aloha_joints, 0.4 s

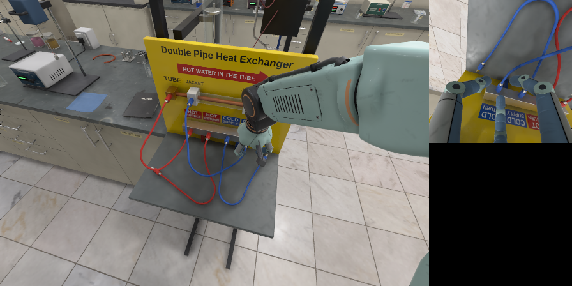R joints -28 14 107 -16 40 -40, 463 214 1064, 28 2 -96, 19 98 7, 39, tips 0 -27 146, 24 14 147, -24 14 147. Torso joints 294. Base. Head 14 49. Camera 47 229 1544, 64 16 -75, 25 -97 0
[-0.494, 0.245, 1.863, -0.271, 0.690, -0.702, 0.27, 0.000, -0.027, 0.146, 0.024, 0.014, 0.147, -0.024, 0.014, 0.147, 0.294, 0.000, 0.000, 0.000, 0.249, 0.850]

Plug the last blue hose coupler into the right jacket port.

[-0.345, 0.361, 1.875, -0.247, 0.536, -0.774, 0.27, 0.000, -0.028, 0.146, 0.024, 0.014, 0.147, -0.024, 0.014, 0.147, 0.294, 0.000, 0.000, 0.000, 0.249, 0.850]
